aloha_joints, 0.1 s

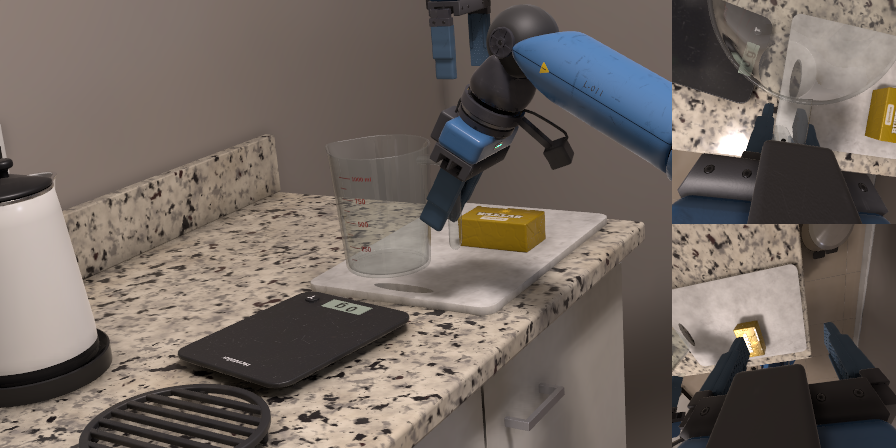R joints 0 48 64 0 -113 0, 682 -216 230, 0 0 -100, 0 -100 0, 94. L joints -16 4 110 -7 -85 14, 546 116 121, 50 0 -87, 0 -100 0, 26. Torso joints 830. Camera -64 1184 483, 55 -78 -29, -83 -55 -10
[-0.272, 0.069, 1.913, -0.130, -1.476, 0.248, 0.28, 0.001, 0.841, 1.123, 0.000, -1.965, 0.000, 1.00, 0.830]

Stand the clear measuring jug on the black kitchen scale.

[-0.235, 0.100, 1.881, -0.228, -1.500, 0.427, 0.00, 0.001, 0.841, 1.123, 0.000, -1.964, -0.001, 1.00, 0.830]
